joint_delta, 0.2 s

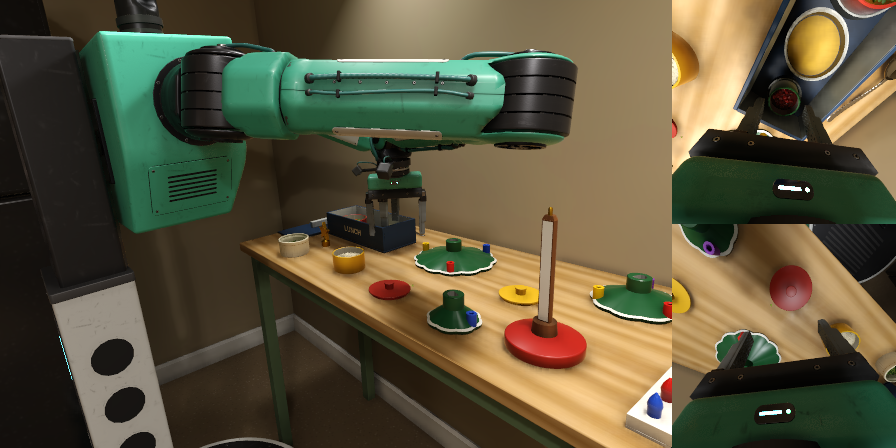R joints 80 57 -93 128 -102 84 -150, 442 -229 134, 0 1 -100, -67 74 0, 96. L joints 90 8 -112 76 96 -69 -6, 629 -26 80, 0 1 -100, 95 30 0, 57. Torso joints 687. Base. Camera -183 -828 393, 59 77 -27, 78 -63 -9

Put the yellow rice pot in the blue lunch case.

R498539497499499492461500 L527512510546509484546535 T502 B500500500
